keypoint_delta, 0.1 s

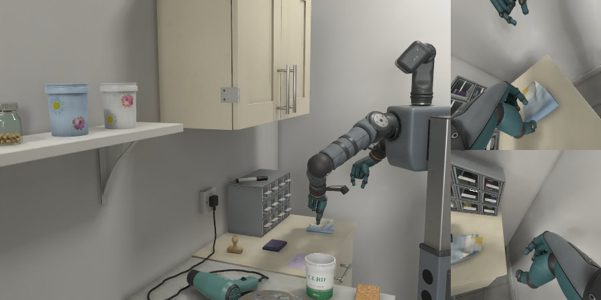R 569 448 1935, -15 99 -8, -47 0 88, 22, tips 15 21 125, 15 72 125, 6 43 74, -10 40 66, -22 39 60. L 375 561 1803, -9 99 11, -33 7 -94, 23, tips 16 -20 125, 15 -72 125, 7 -43 74, -10 -40 66, -22 -39 60. Camera 621, 0 15 99, 100 1 0

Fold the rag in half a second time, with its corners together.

R494502500500501500499501499t500500500i500500500m500500500r500500500l500500499 L508486514480493472475505464t500499500i500500500m500500499r500500500l500500500
